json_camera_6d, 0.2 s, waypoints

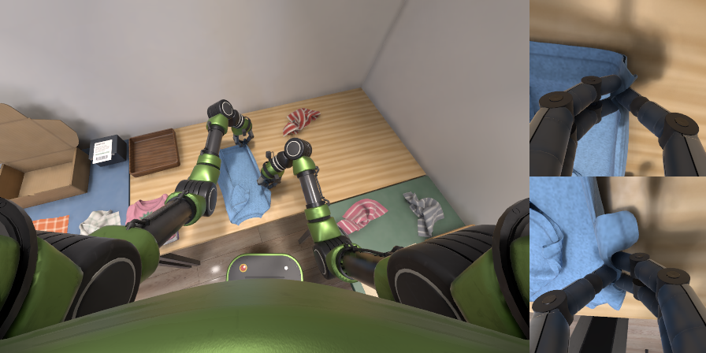R 14 33 839, -14 49 86, 95 -19 26, 0, tips 0 -9 145, 12 2 147, -12 3 146. L -98 -160 953, 0 45 89, 94 -30 15, 0, tips 0 7 145, 12 -5 146, -12 -4 146. Base. Head 0 63. Camera 829, 0 -45 -89
{"right": {"position": [0.014, 0.033, 0.839], "rotation": [-0.291, -0.853, 0.433, 0.946, -0.191, 0.260], "gripper": 0.000, "thumb": [0.000, -0.009, 0.145], "index": [0.012, 0.002, 0.147], "middle": [-0.012, 0.003, 0.146]}, "left": {"position": [-0.098, -0.160, 0.953], "rotation": [-0.341, -0.839, 0.423, 0.940, -0.304, 0.155], "gripper": 0.000, "thumb": [0.000, 0.007, 0.145], "index": [0.012, -0.005, 0.146], "middle": [-0.012, -0.004, 0.146]}, "base": [0.000, 0.000, 0.000], "head": [0.001, 1.099]}

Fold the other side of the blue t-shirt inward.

{"right": {"position": [-0.006, 0.040, 0.832], "rotation": [-0.333, -0.841, 0.427, 0.921, -0.191, 0.340], "gripper": 0.000, "thumb": [0.000, 0.019, 0.128], "index": [0.012, -0.022, 0.132], "middle": [-0.012, -0.019, 0.133]}, "left": {"position": [-0.117, -0.156, 0.947], "rotation": [-0.341, -0.838, 0.425, 0.940, -0.303, 0.157], "gripper": 0.000, "thumb": [0.000, -0.023, 0.126], "index": [0.012, 0.018, 0.133], "middle": [-0.012, 0.018, 0.134]}, "base": [0.000, 0.000, 0.000], "head": [0.001, 1.099]}
